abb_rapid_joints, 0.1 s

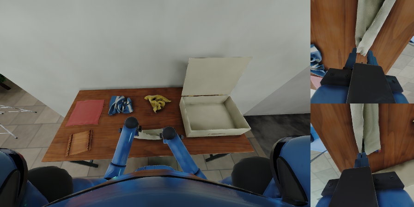R joints -29 -14 121 -7 -95 -63, 363 -88 84, 24 0 -97, 97 1 24, 2. L joints -17 -6 115 -3 -101 -73, 408 125 87, 14 0 -99, -99 0 -14, 34. Torso joints 740. Base. Camera 104 -3 858, 60 -2 -80, -4 -100 0
T_ROB_R: MoveAbsJ [-29.0,-14.1,121.0,-6.6,-94.7,-62.7], vmax, fine, tool0;
T_ROB_R: g_MoveTo 1.9;
T_ROB_L: MoveAbsJ [-17.1,-6.1,115.0,-2.6,-101.3,-73.3], vmax, fine, tool0;
T_ROB_L: g_MoveTo 34.2;
Set_torso [740.5];
Set_base [0.0,0.0,0.0];

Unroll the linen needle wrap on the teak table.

T_ROB_R: g_MoveTo 4.2;
T_ROB_L: MoveAbsJ [-17.4,-6.1,115.3,-2.6,-101.7,-73.1], vmax, fine, tool0;
Set_base [0.0,0.2,0.0];
